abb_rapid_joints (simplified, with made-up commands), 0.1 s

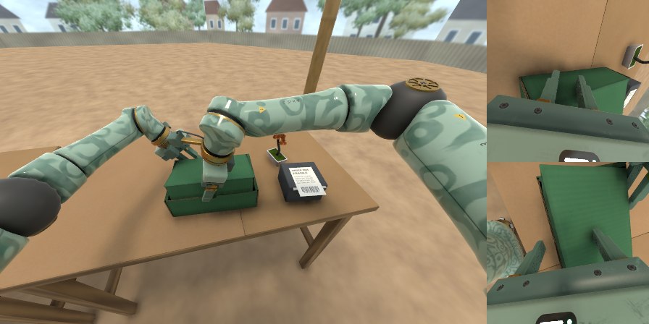R joints 119 20 -97 104 -117 78 -24, 553 19 840, 23 29 -93, 97 -8 22, 85. L joints 99 13 -76 42 -101 89 -11, 716 62 781, 0 -56 -83, -13 -82 55, 30. Torso joints 138. Base. Head -12 42. Camera 247 -18 1173, 73 -16 -67, -21 -98 0
T_ROB_R: MoveAbsJ [118.9,20.2,-97.1,103.8,-116.6,77.8,-23.5], v10, fine, tool0;
T_ROB_R: g_MoveTo 84.5;
T_ROB_L: MoveAbsJ [99.0,13.1,-76.1,41.6,-100.8,89.0,-10.7], v10, fine, tool0;
T_ROB_L: g_MoveTo 30.1;
Set_torso [137.8];
Set_base [0.0,0.0,0.0];
Set_head [-12.1,42.0];

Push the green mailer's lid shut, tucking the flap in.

T_ROB_R: MoveAbsJ [117.5,20.1,-96.5,101.7,-112.8,78.3,-26.8], v100, fine, tool0;
T_ROB_R: g_MoveTo 84.0;
T_ROB_L: MoveAbsJ [98.9,13.4,-76.0,42.0,-100.8,88.9,-10.5], v20, fine, tool0;
Set_base [0.1,0.1,0.0];
